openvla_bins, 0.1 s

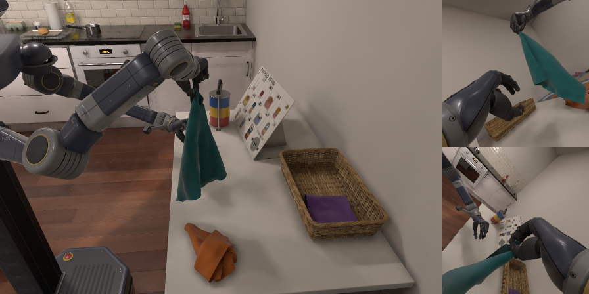R -74 -140 792, 17 58 79, 1 -81 59, 0, tips 16 45 122, 24 54 124, 5 53 124, -11 43 56, -22 42 51. L -98 -13 1102, 56 76 -34, -34 58 74, 34, tips 14 -22 124, 24 -71 126, 6 -71 126, -10 -40 66, -22 -39 60. Base. Camera 1604, 0 -83 -55

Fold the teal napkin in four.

127 125 128 128 128 128 0 128 128 128 128 128 128 128 128 128 128 128 128 128 128 128 128 128 126 116 125 127 91 128 128 128 128 128 128 128 128 128 128 128 128 128 128 128 128 128 128
